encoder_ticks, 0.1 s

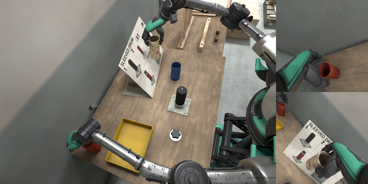R joints 116 43 -74 81 -96 81 -161, 633 -181 267, -1 1 -100, 94 34 0, 48, tips 15 14 124, 21 78 126, 4 77 126, -12 70 122, -28 72 109. L joints 109 34 -89 40 72 -64 30, 762 371 127, 0 0 -100, -94 -34 1, 72, tips 15 -3 124, 21 -90 126, 4 -91 125, -13 -91 122, -28 -92 108. Torso joints 167. Base. Camera 382 411 775, 33 -46 -82, -90 -40 -14
3363,2539,1211,2971,952,2971,219,48,15,14,124,21,78,126,4,77,126,-12,70,122,-28,72,109,3287,2431,1039,2508,2872,1319,2387,72,15,-3,124,21,-90,126,4,-91,125,-13,-91,122,-28,-92,108,167,0,0,2048

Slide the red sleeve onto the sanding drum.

3363,2540,1211,2972,952,2972,220,33,16,36,120,20,65,123,4,68,124,-12,70,122,-28,72,109,3258,2447,1035,2534,2863,1346,2409,55,15,-15,124,21,-81,126,4,-80,125,-13,-81,122,-28,-82,109,167,0,0,2048
